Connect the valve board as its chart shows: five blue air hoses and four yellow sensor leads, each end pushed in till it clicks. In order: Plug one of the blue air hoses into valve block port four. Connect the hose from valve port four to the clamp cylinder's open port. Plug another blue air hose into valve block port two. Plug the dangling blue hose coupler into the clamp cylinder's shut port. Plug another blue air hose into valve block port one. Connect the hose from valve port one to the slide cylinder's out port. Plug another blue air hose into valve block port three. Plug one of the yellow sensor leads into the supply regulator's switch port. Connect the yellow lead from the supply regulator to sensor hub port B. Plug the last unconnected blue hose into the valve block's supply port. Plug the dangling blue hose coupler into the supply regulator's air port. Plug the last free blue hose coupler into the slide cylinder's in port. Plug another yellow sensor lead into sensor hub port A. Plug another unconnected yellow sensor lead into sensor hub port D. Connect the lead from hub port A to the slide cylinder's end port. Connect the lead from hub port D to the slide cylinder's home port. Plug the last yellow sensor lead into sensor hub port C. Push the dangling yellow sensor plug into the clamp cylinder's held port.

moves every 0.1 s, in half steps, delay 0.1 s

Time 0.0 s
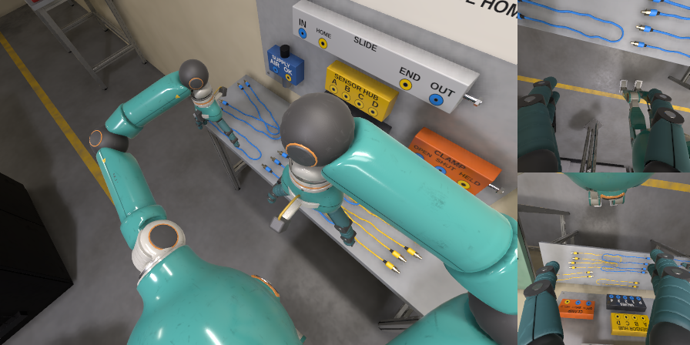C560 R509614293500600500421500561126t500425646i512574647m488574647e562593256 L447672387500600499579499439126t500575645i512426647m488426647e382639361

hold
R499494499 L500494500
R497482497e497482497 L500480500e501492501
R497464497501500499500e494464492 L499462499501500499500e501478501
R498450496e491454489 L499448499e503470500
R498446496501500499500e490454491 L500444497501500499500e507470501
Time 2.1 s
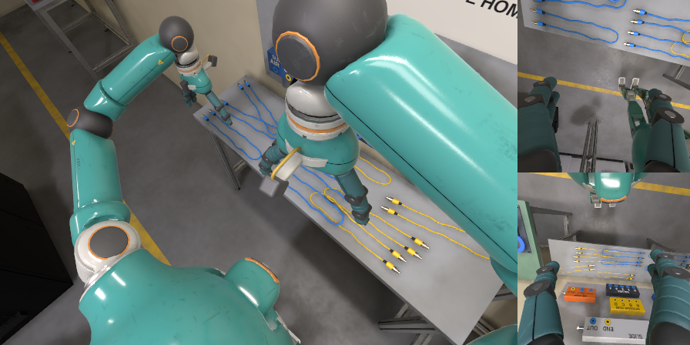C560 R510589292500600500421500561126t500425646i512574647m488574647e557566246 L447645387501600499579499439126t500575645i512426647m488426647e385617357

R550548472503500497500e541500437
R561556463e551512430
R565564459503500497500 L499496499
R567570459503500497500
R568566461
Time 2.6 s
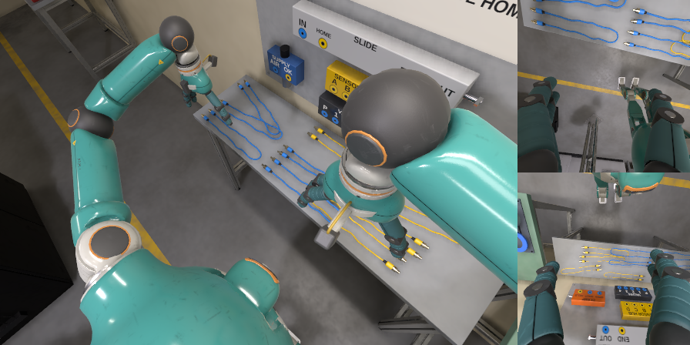C560 R526605283502600503421500562126t500425646i512574647m488574647e571572228 L447645387500600499579499439126t500575645i512426647m488426647e385617358

R568566461503500497500
R566568460
R567568459503498497500e532540418
R567566459503498497500
R567568459503500497500
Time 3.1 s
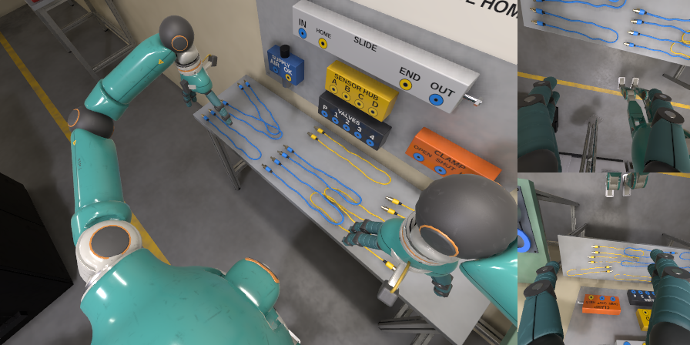C560 R542622273504600505421500561126t500425646i512574647m488574647e579582212 L447645387501600499579499439126t500575645i512426647m488426647e385617358

R568568461503500497500
R568568461503500497500
R567568459503500497500
R566566460503500497500
R563564463503500497500
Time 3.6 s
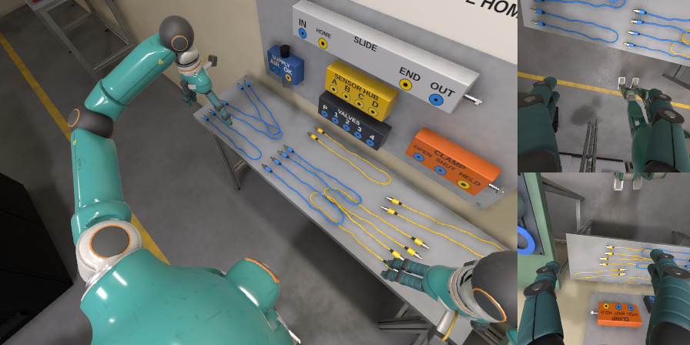C560 R560641262506600508421500561126t500425646i512574647m488574647e581592190 L447645387501600499579499439126t500575645i512426647m488426647e385617358

R558558466503500497500
R545546474503500497500
R532530480
R515516489
R506504497
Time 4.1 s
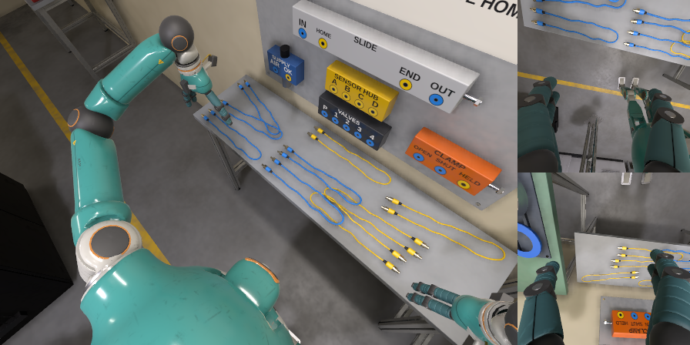C560 R573653255508599510421500561126t500425646i512574647m488574647e577597176 L447645387500600499579499439126t500575645i512426647m488426647e385617358

hold
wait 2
L501500499
L506502497499498499500
L511504491496496496500e499494499
L516506488494494492500e497490497
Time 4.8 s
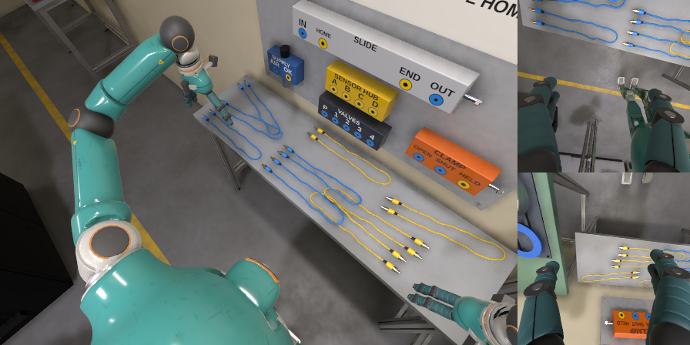C560 R573653255508599510421500561126t500425646i512574647m488574647e577597175 L448646386502600498580497440126t500575645i512426647m488426647e385617358

L522504485492492490500e497492497
L527508479488490489500e499492499
L533510473485488487500e499490499
L537508469482484484500e494490497
L541506464478480483500e493492496
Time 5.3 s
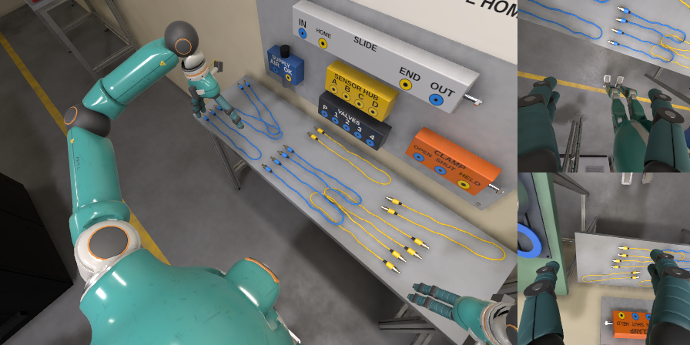C560 R573653255508599510421500561126t500425646i512574647m488574647e577597175 L455648380512599488584484449126t500575645i512426647m488426647e385615357

L543506458475476483500e497488497
L546500455471470482500e494482495
L549498455464466483500e491488495
L552494455458460484500e491488495
L552488455454456482500e488486492
